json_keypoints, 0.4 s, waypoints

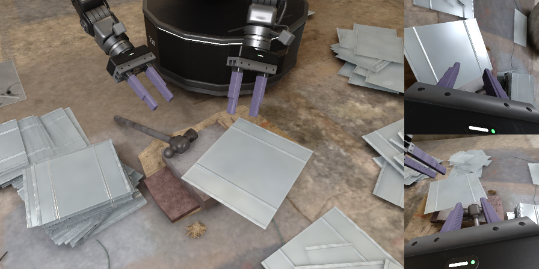R 365 -412 202, 83 26 -49, 34 -94 8, 42. L 493 -254 202, 41 -41 -82, -17 -91 37, 55. Camera 927 -613 676, -61 35 -71, 48 87 1
{"right": {"points": [265.2, -443.7, 261.1, 354.2, -383.5, 199.5, 375.2, -441.3, 204.2]}, "left": {"points": [444.1, -204.7, 300.3, 486.5, -288.1, 216.3, 499.5, -220.0, 188.5]}}

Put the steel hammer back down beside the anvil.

{"done": true}
